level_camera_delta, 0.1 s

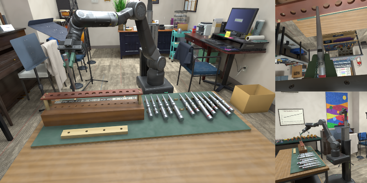R -316 237 683, -1 63 -78, 100 0 -2, 14. Base. Camera 541, 0 48 88, 100 0 0

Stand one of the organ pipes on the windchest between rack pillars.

R447499495487501500493 B500500500
